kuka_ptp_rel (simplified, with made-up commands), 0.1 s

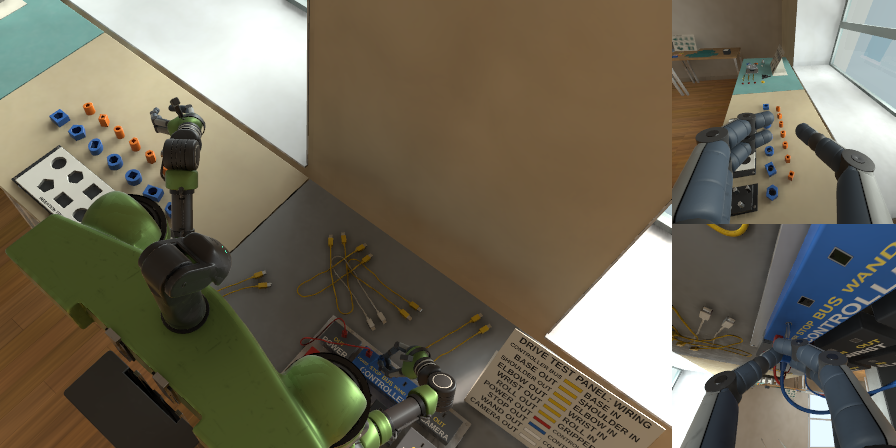R joints 19 2 70 66 -71 125, 455 -166 81, -15 64 -75, -90 -41 -17, 0, tips 0 -10 144, 12 -2 143, -12 12 146. L joints 39 7 126 1 -62 100, 466 638 509, 15 92 -35, 98 -19 -8, 24, tips 0 21 145, 12 -19 146, -12 -20 147. Torso joints 838. Base. Camera -120 -361 1762, 42 30 -86, 64 -77 4

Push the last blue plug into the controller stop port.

R: PTP_REL {A1 -0.05, A2 0.28, A3 -0.84, A4 0.18, A5 0.27, A6 -0.52}
L: GRIP(24.1)
